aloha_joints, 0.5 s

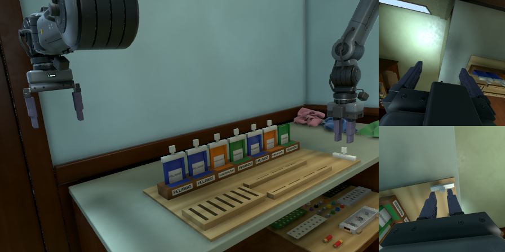R joints 25 70 -89 78 -26 -8 4, 224 -532 80, 0 0 -100, -100 1 0, 28. L joints 16 1 3 83 2 -100 -5, 526 277 259, 0 0 -100, 0 -100 0, 94. Torso joints 692. Base. Camera -225 380 349, 82 -54 -20, -56 -82 -9
[0.285, 0.021, 0.047, 1.453, 0.044, -1.739, -0.094, 1.00, 0.432, 1.220, -1.556, 1.369, -0.448, -0.134, 0.071, 0.30, 0.692, 0.000, 0.000, 0.000]

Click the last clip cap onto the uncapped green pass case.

[0.285, 0.021, 0.047, 1.452, 0.044, -1.737, -0.094, 1.00, 0.432, 1.188, -1.578, 1.322, -0.423, -0.121, 0.056, 0.30, 0.693, 0.000, 0.000, 0.000]
